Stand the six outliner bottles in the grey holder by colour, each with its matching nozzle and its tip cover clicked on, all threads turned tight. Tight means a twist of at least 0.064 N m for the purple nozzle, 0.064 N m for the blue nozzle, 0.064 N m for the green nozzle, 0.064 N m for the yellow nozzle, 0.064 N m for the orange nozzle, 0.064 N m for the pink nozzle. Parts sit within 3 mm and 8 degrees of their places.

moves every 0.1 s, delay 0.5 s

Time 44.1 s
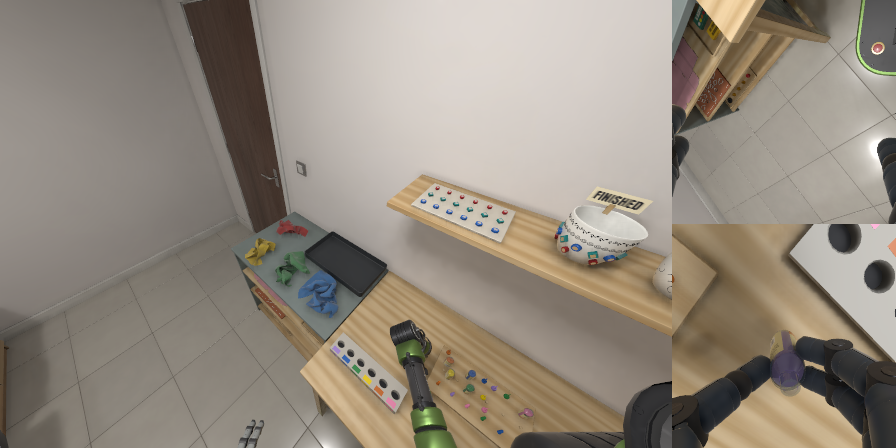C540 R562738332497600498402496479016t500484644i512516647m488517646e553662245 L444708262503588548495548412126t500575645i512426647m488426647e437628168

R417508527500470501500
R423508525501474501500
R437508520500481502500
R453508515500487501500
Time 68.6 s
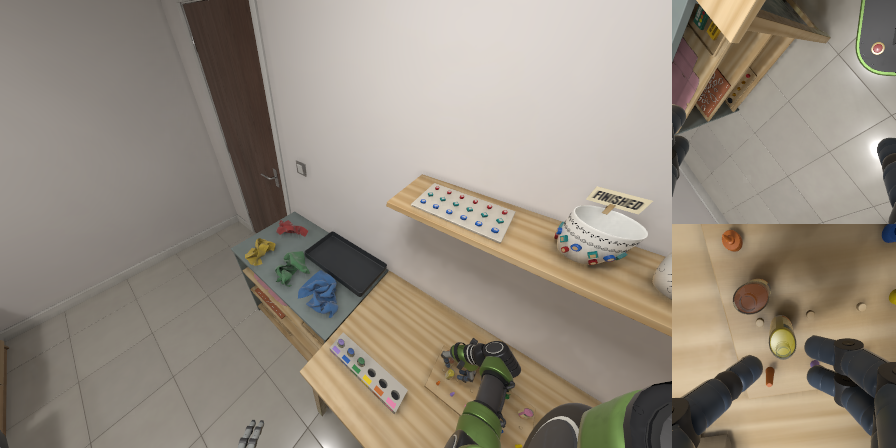C540 R611742322503600497572495430029t500476646i512523646m488523646e563661254 L444708262503588548495548412126t500575645i512426647m488426647e437628168

R500519501
R500515500500499500500
R499509499
R500505499
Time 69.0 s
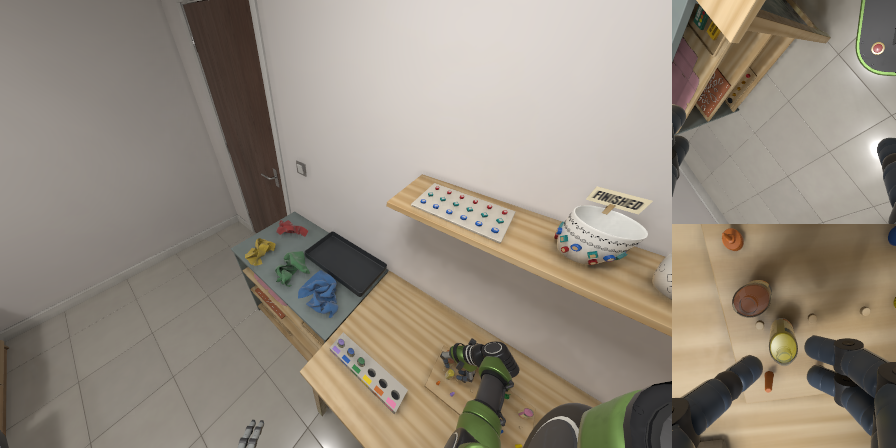C540 R611745323503600497574496433029t500476646i512523646m488523646e564661255 L444708262503588548495548412126t500575645i512426647m488426647e437628168

hold
R500500500
hold
hold
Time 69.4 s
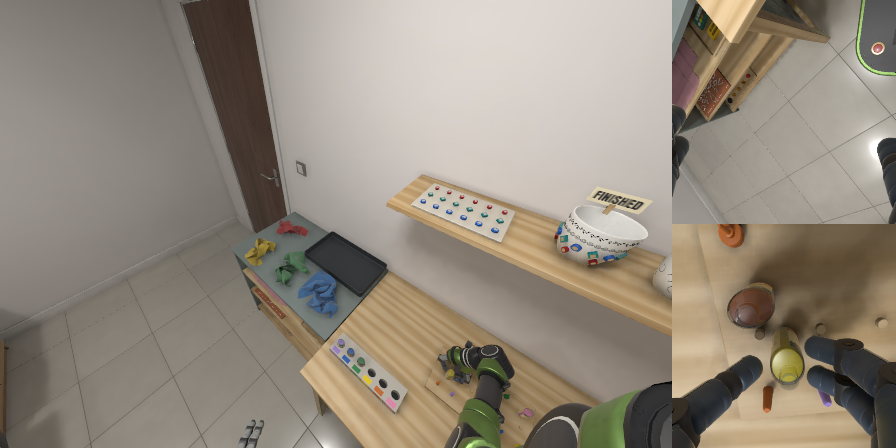C540 R611751323503600497576496435029t500476646i512523646m488523646e566661257 L444708262503588548495548412126t500575645i512426647m488426647e437628167

R499500500t500505500i500495500m500495500
hold
R499501500t500505500
R500501500t500505500i500495500m500495500
Rt500505500i500495500m500495500
R500499499t500501500i500499500m500499500
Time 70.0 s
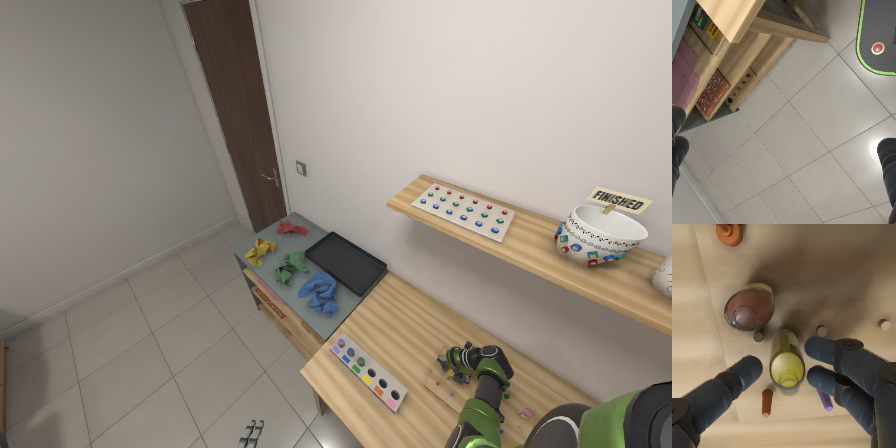C540 R611752323503600497576496435028t500477646i512522646m488522646e566660257 L444708262503588548495548412126t500575645i512426647m488426647e437628167

R499493499t500505497i500496498m500497498
R497486499t500510495i500493497m500493497
R487478500500497500500t500513494i500490496m500491496
R473474500500492500500m500491497
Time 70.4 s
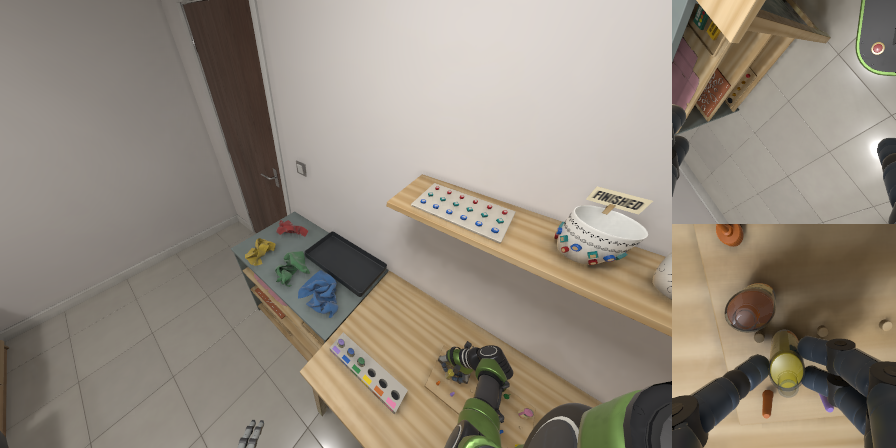C540 R611752323503600497576496435019t500482646i512518647m488518647e567660258 L444708262503588548495548412126t500575645i512426647m488426647e437628168

R452477500500481500500t500511496
R434482500500470500500
R421489500500459500500
R415495500500451500500
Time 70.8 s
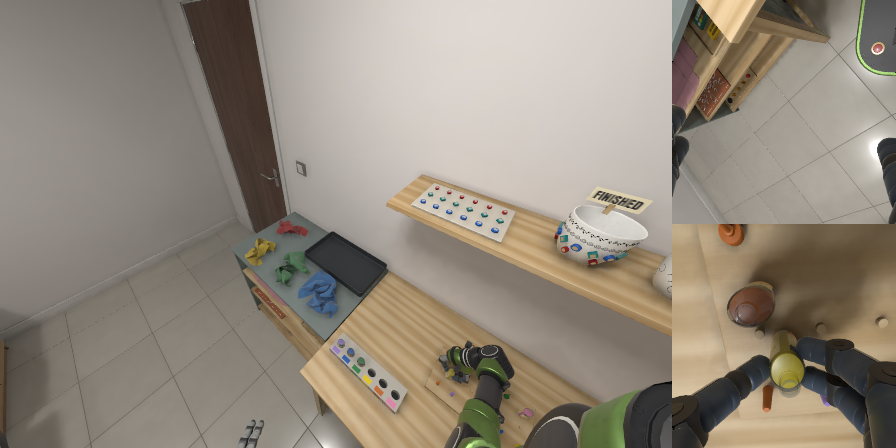C540 R610750323503600497576496435017t500484645i512517646m488517646e566661257 L444708262503588548495548412126t500575645i512426647m488426647e437628167

R414499500500446500500
R413502500500444501500
R413503500499444501500
R413503499499446501500
